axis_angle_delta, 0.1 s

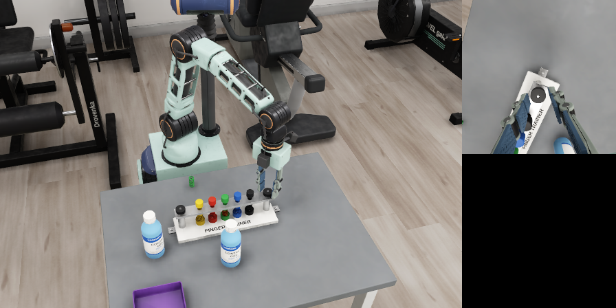R 409 213 1008, 0 0 -100, 78 62 0, 39. Base. Camera 1325 -162 2034, -72 20 -67, 26 97 1

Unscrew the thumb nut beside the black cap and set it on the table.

position: 0.0 0.0 0.0; rotation: 0.00 0.00 -1.00 12.6; gripper: 1.7
